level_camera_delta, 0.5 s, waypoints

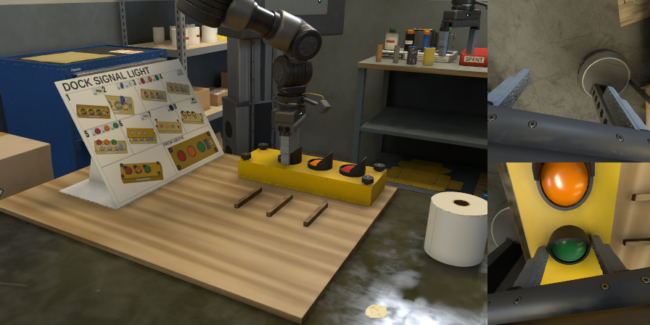R 113 382 1095, 0 100 0, -36 0 -93, 66. L 651 175 1460, 0 100 0, -89 0 -45, 110. Base. Camera 458, 0 34 94, 100 0 0

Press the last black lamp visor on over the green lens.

R512402513500499500500 L500500500 B500500501
